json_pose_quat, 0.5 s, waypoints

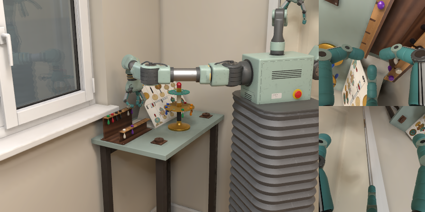R 206 -159 616, 42 0 -91, 65 70 30, 142, tips 0 -82 147, 71 41 147, -71 41 147. L 392 594 157, 0 -10 -99, -11 99 -10, 29, tips 0 23 133, 20 -11 133, -19 -11 133. Base. Camera -1546 959 729, 93 -23 -28, -25 -97 -2
{"right": {"position": [0.206, -0.159, 0.616], "rotation": [0.199, 0.380, 0.900, 0.082], "gripper": 0.142, "thumb": [0.000, -0.082, 0.147], "index": [0.071, 0.041, 0.147], "middle": [-0.071, 0.041, 0.147]}, "left": {"position": [0.392, 0.594, 0.157], "rotation": [0.004, 0.056, -0.997, 0.051], "gripper": 0.029, "thumb": [0.000, 0.023, 0.133], "index": [0.020, -0.011, 0.133], "middle": [-0.019, -0.011, 0.133]}, "base": [0.000, 0.000, 0.000]}

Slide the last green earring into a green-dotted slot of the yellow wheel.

{"right": {"position": [0.206, -0.160, 0.616], "rotation": [0.197, 0.380, 0.900, 0.083]}, "left": {"position": [0.354, 0.740, 0.152], "rotation": [0.002, 0.122, -0.993, 0.005], "thumb": [0.000, 0.022, 0.133], "index": [0.020, -0.012, 0.132]}}
